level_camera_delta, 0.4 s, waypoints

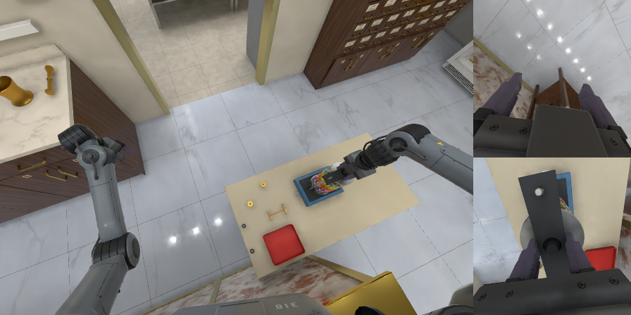R 453 723 215, 0 100 -1, 37 0 -93, 41. L -465 680 244, 0 100 0, 49 0 87, 94. Base. Camera 1012, 0 93 36, 100 0 0

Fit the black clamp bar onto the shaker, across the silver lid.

R500504500500500500484 L500500500 B500500500
